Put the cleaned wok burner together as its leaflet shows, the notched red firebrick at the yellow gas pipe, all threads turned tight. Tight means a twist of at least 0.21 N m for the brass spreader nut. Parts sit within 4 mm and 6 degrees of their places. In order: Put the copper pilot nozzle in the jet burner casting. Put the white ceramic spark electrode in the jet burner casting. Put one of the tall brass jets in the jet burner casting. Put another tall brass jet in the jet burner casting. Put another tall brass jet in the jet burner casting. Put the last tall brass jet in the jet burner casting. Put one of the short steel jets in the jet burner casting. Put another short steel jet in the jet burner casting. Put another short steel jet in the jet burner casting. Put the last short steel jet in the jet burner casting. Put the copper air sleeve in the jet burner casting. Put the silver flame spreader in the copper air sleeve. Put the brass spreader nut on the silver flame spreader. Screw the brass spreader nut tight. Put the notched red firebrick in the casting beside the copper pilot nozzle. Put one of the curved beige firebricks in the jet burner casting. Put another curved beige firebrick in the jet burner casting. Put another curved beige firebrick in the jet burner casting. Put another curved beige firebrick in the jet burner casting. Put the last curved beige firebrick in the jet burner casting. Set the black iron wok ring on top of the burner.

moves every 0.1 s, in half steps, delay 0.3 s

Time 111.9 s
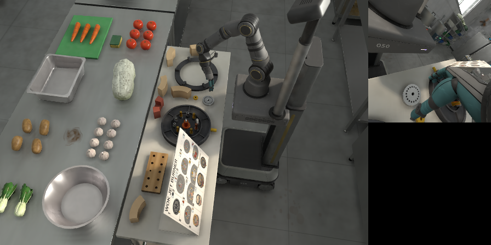C557 R534860551500600500527500404078t513494605i518584605m504585606e575758557

hold
hold
hold
hold
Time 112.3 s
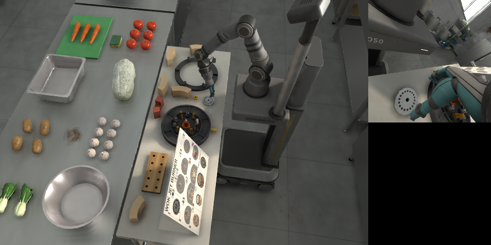C557 R534864545500600500534500406078t513494605i518584605m504585606e573759556

R499510502e498510499
R499524502e498526499
R499544502e496544499
R500560500e493556503
R500564500e493560503
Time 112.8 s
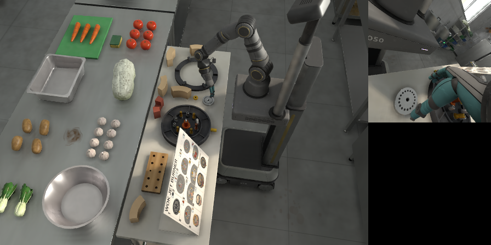C557 R534865545500600500534500406078t513494605i518584605m504585606e573760556

R500562500e496560502
R499558502e499558502
R499550502e504554498
R499536502e508544496
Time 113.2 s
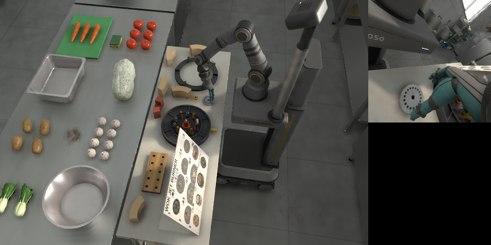C557 R534875545500600500534500406078t513494605i518584605m504585606e572769557

hold
hold
hold
hold
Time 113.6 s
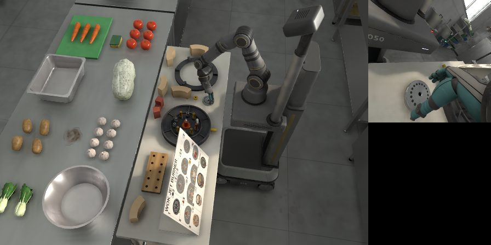C557 R534882545500600500534500406078t513494605i518584605m504585606e572777556

R500514500t500499500i500501500m500501500
R502526501
R503536500
R502538501
R500528500
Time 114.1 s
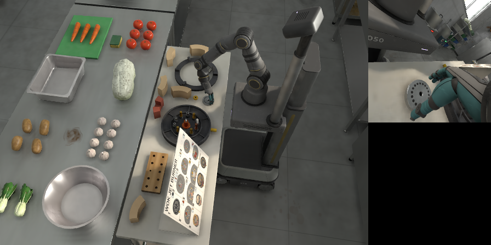C557 R534882545500600500534500406078t513494605i518584605m504585606e572777556

R500516500
hold
hold
hold
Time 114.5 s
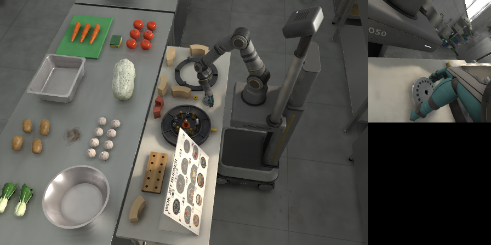C557 R534888545500600500534500406079t513493604i518585605m504585606e569780558

Rt500505500i500495500m500495500
hold
Ri500495500m500495500
Rt500499500i500495500m500494500
Ri500495500
Ri500501500m500494501
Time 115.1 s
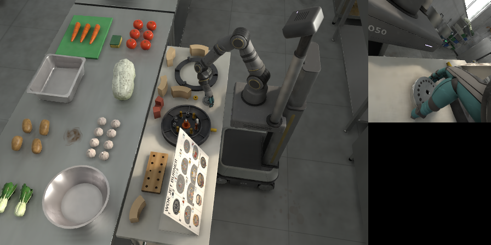C557 R534888545500600499534499406073t513497605i518581605m503584605e569780559

Ri500501500m500494501
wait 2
Rm500495500
Rm500495500
Rm500495500
Rt500501500i500499500m500499500
Rt500506501i500496500m500498500
Rt500512502i500492501m500496501
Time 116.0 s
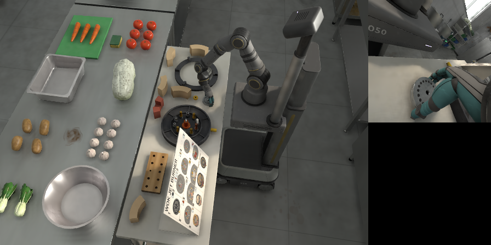C557 R534888545500600499534499406068t513497605i518577605m503578605e569780559

Rt500514502i500491501m500494501
R499492502m500494500
R499474502t500513501i500491500m500493500
R493444495501502498500
R487412484501506498500
R470398459500512500500
R449404430500522500500
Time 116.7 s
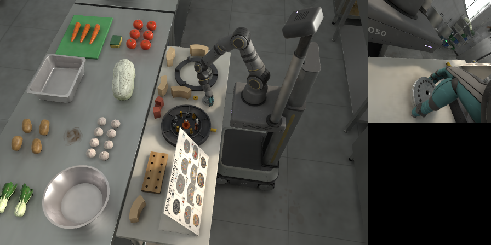C557 R534885545500600500534500406066t513498605i518576606m503577605e571778557

R430422401500530500500
R414442380500538500500
R406458367500542500500
R400466361497544500500
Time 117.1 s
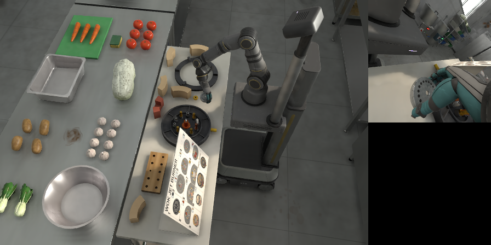C557 R527871536500600501525500403066t513497605i518576605m503576605e577774551

R402470362497544500500
R404472366497542500500
R419482386499536502500
R440502416499526502500
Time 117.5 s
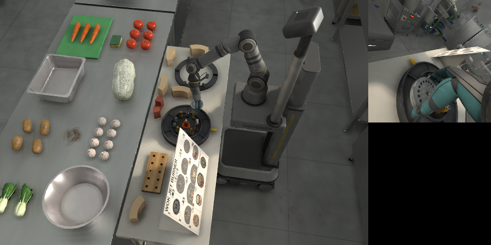C557 R512865515501600501502501400066t513497605i518576605m503576605e573775547

R463516449498518503500
R481520474
R491514491
hold
